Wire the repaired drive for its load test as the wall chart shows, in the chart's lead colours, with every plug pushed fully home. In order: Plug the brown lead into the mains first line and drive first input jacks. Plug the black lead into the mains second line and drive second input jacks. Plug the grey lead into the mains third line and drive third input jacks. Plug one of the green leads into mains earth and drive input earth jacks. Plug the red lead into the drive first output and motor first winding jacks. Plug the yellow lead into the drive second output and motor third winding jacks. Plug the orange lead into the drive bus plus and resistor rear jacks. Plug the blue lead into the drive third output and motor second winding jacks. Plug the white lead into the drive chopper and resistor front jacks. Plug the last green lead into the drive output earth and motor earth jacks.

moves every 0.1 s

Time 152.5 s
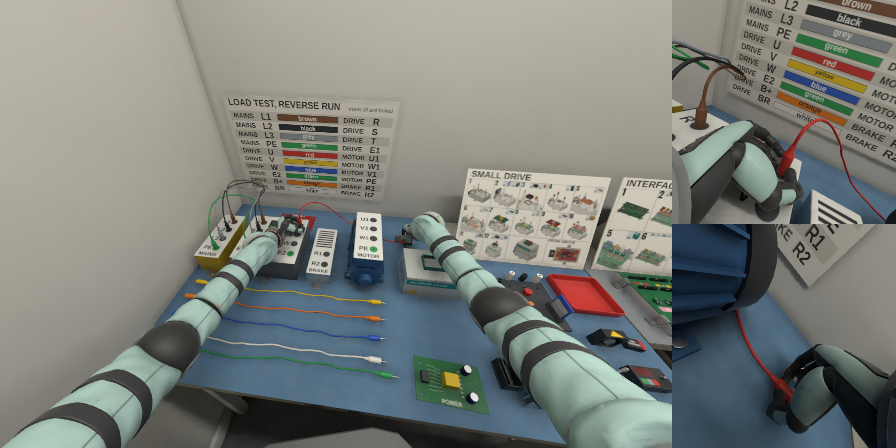C541 R567650395502600501504499600004t515527590i516548591m506538554e576594299 L473627395577541549554501416010t515476590i515445591m505464562e434598283 E493536

R502498497499490489500
R501498498500491489500
R500498498501493488500
R499498498501495486500
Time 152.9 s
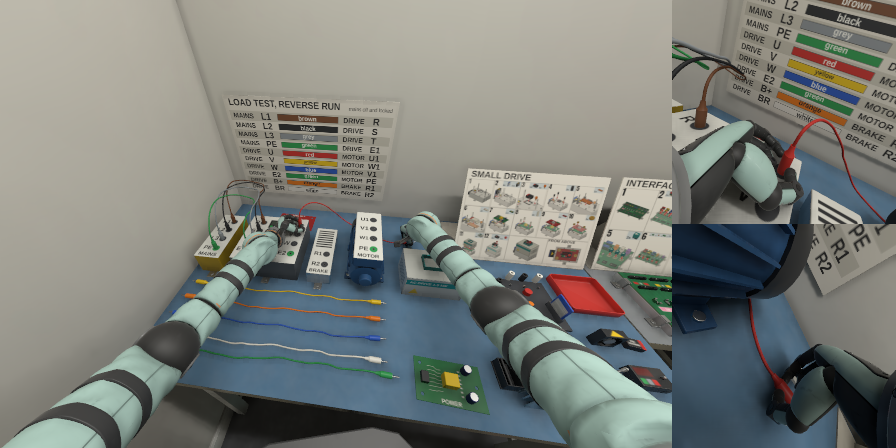C541 R568650395520598503490499600004t515527590i516548591m506538554e576594299 L473627395577541549554501416010t515476590i515445591m505464562e434598283 E493536

R499498498501497486500
R499498498501498487500
R499499498501499490500
R499499498501499493500
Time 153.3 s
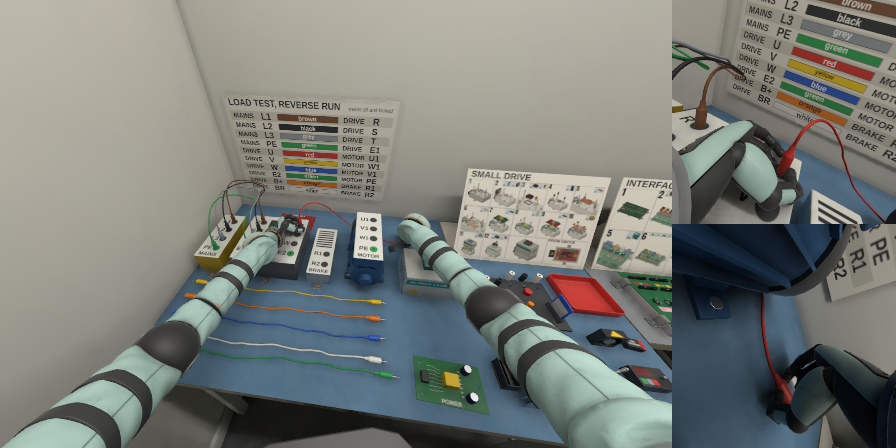C541 R569650395539592505487500599004t515527590i516548591m506538554e574595299 L473627395577541549554501416010t515476590i515445591m505464562e434598283 E493536

hold
hold
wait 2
R500500498t500503498i500497499m500499501
hold
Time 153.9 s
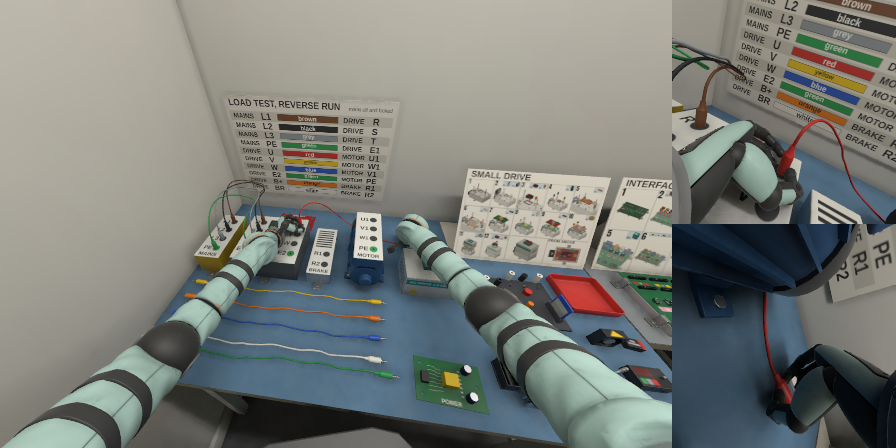C541 R569650395540591506486500599003t515527590i515548591m506538554e574595299 L473627395577541549554501416010t515476590i515445591m505464562e434598283 E493536

R501501498t500503499
L500498498
hold
Ri500498500m500500501
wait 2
R501499498t501508497i501494498m500500501
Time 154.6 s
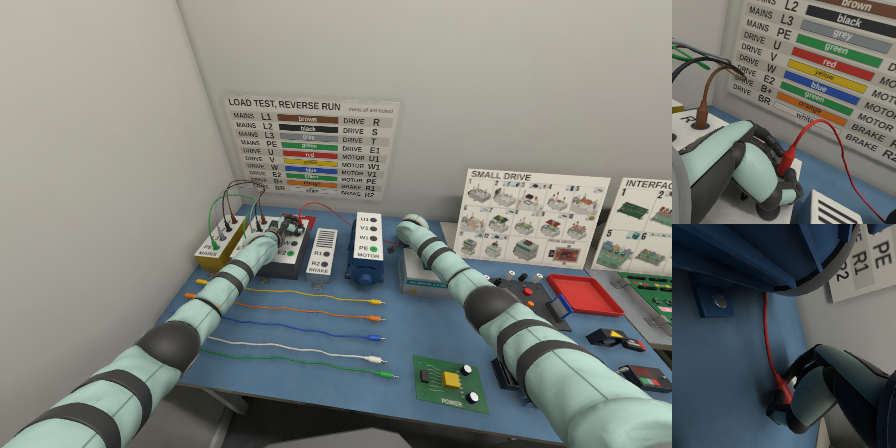C541 R569650395540591506486500599003t515527590i515548591m506537555e574595300 L473627395577541549554501416010t515476590i515445591m505464562e434598284 E493536

R501498498t501514493i502488494
Rt502519489i504484489m500500499
Rt502518490i503483489
R500497498m500500498
